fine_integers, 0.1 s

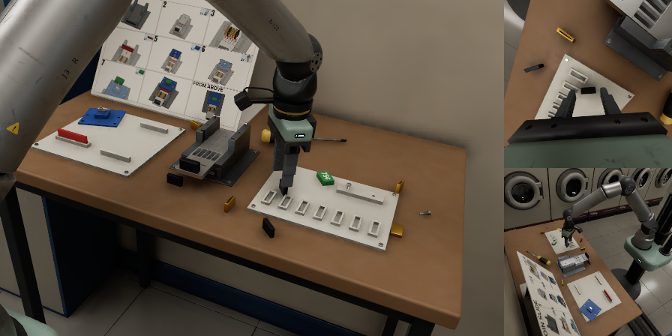R 576 -206 51, -1 1 -100, 81 59 0, 46. Camera -150 -404 513, 80 29 -52, 38 -92 7
57608,-20586,5125,-14269,-27910,-37,4643

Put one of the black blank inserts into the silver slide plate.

57651,-20697,5036,-14217,-27999,-26,4643
